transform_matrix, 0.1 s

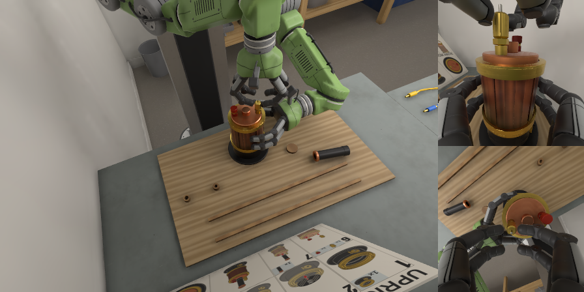R 488 35 185, 0 0 -100, -53 -85 0, 19, tips 19 -18 131, 18 18 131, -18 17 130, -18 -18 131. L 491 -1 100, 0 -100 -4, -100 0 0, 79, tips 18 45 146, 18 -50 147, -18 -50 146, -18 45 146. Base. Camera 880 -155 620, -58 10 -81, 35 93 -13
right matrix: 0.848 -0.530 0.000 0.488 -0.530 -0.848 -0.002 0.035 0.001 0.002 -1.000 0.185; gripper: 0.019; thumb: 0.019 -0.018 0.131; index: 0.018 0.018 0.131; middle: -0.018 0.017 0.130; ring: -0.018 -0.018 0.131
left matrix: 0.002 -1.000 -0.004 0.491 -0.039 0.004 -0.999 -0.001 0.999 0.002 -0.039 0.100; gripper: 0.079; thumb: 0.018 0.045 0.146; index: 0.018 -0.050 0.147; middle: -0.018 -0.050 0.146; ring: -0.018 0.045 0.146
base: 0.000 0.000 0.000

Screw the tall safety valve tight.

right matrix: 0.878 -0.478 -0.002 0.488 -0.478 -0.878 -0.006 0.034 0.001 0.006 -1.000 0.185; ring: -0.018 -0.017 0.130
left matrix: 0.002 -1.000 -0.004 0.491 -0.039 0.004 -0.999 -0.001 0.999 0.003 -0.039 0.100; gripper: 0.064; thumb: 0.018 0.014 0.139; index: 0.018 -0.002 0.136; middle: -0.018 -0.001 0.135; ring: -0.018 -0.002 0.132
